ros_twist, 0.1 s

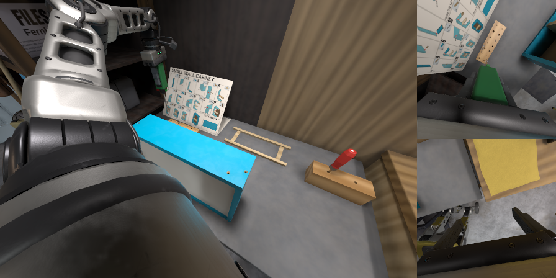R 359 -329 338, 0 -1 -100, 26 -97 1, 110. L 339 694 297, 1 0 -100, -80 -60 -1, 42. Base. Head 50 44. Camera 93 63 543, 46 55 -70, 77 -64 0

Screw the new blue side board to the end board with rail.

right_twist: {linear: {x: 0.000, y: 0.000, z: 0.000}, angular: {x: 0.00, y: 0.00, z: 0.00}}
right_gripper: {position: 0.110}
left_twist: {linear: {x: 0.003, y: -0.107, z: 0.089}, angular: {x: 0.00, y: 0.00, z: -0.09}}
left_gripper: {position: 0.031}
cmd_vel: {linear: {x: 0.000, y: 0.000}, angular: {z: 0.00}}
head: {pan: 0.00, tilt: 0.00}
